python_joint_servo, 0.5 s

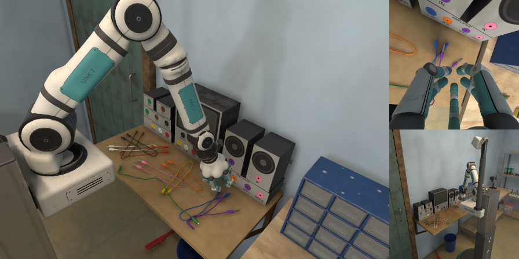R joints 30 34 125 -16 -4 109, 514 -253 159, 37 -19 -91, -53 -85 -4, 27, tips 0 -22 147, 21 -7 146, 13 18 146, -12 17 146, -21 -7 146. Torso joints 894. Base. Camera -96 -623 853, 63 55 -55, 69 -72 7
arm.servo_j([0.519, 0.598, 2.174, -0.285, -0.068, 1.911])
arm.gripper.move(0.027)
arm.move_thumb(0.000, -0.022, 0.147)
arm.move_index(0.021, -0.007, 0.146)
arm.move_middle(0.013, 0.018, 0.146)
arm.move_ring(-0.012, 0.017, 0.146)
arm.move_little(-0.021, -0.007, 0.146)
torso.move(0.894)
base.move(0.000, 0.000, 0.000)

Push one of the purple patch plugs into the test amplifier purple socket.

arm.servo_j([0.610, 0.828, 1.929, 0.073, 0.143, 1.742])
arm.gripper.move(0.028)
arm.move_thumb(0.000, -0.022, 0.146)
arm.move_ring(-0.013, 0.018, 0.146)
